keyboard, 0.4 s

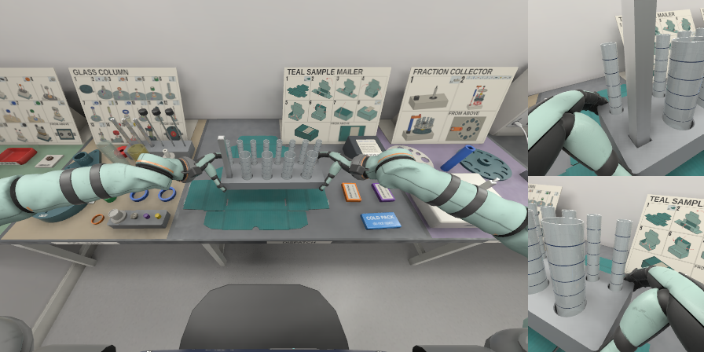R 159 419 345, -64 77 -2, -10 -5 99, 81, tips 10 -16 101, 17 93 100, 3 91 105. L -110 418 340, 64 77 0, -6 5 -100, 81, tips 11 16 101, 17 -94 99, 2 -92 104. Base. Head 0 46. Camera 1391, 0 78 62, 100 0 0

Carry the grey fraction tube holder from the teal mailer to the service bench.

R> a6 r47 s1 e1 thumb 1 -1 0 L> a5 r47 w4 e1 thumb 1 1 0
